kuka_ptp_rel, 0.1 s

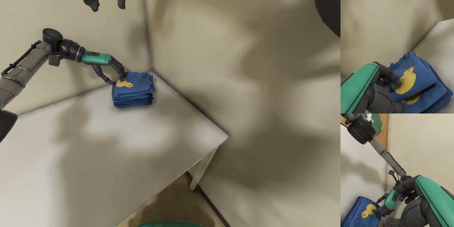R joints 131 0 -83 48 121 -76 -48, 559 139 365, 29 3 -96, -12 99 0, 43, tips 15 18 124, 21 76 126, 4 76 126, -13 76 122, -28 78 110. L joints 86 34 -49 41 109 -85 -76, 670 235 95, 6 -29 -96, -21 93 -29, 31, tips 15 -24 124, 21 -70 125, 4 -69 125, -13 -70 122, -27 -72 110. Torso joints 167. Base. Head 0 34. Camera 185 0 408, 68 0 -74, 0 -100 0

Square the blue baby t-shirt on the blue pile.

R: GRIP(43.2)
L: PTP_REL {A1 0.01, A2 -0.21, A3 0.01, A4 -0.46, A5 -0.07, A6 -0.01, A7 -0.32}
L: GRIP(31.2)
